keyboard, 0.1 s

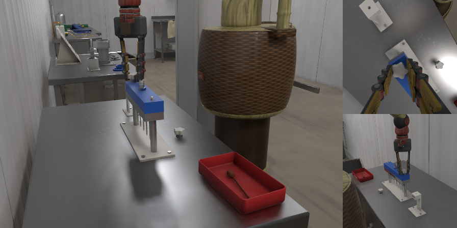R -126 206 1014, 0 100 0, 97 0 -25, 31. Camera 389, -1 32 95, 100 2 0

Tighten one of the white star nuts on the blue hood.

> e11 x8
